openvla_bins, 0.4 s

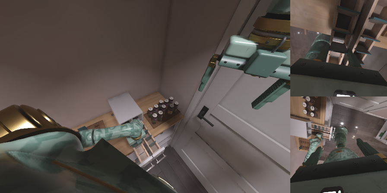R 210 -6 247, 0 71 70, 85 37 -37, 110. L -53 317 660, 1 71 70, 84 -38 38, 55. Base. Head 32 45. Camera 1661, 0 -71 -70

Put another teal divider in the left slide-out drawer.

128 128 128 128 128 128 255 128 133 133 128 128 128 109 128 128 128 128 128
